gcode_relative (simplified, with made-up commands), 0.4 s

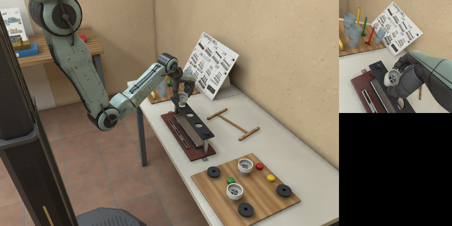R 573 187 168, 0 0 -100, 91 42 0, 51, tips 20 21 149, 31 92 150, 8 91 150, -14 52 67. Base. Camera 54 -868 898, 32 75 -58, 92 -40 -2

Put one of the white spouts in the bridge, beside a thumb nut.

G91 G1 X1.2 Y-1.7 Z-4.5 A0.0 B0.0 C0.0 S36.0
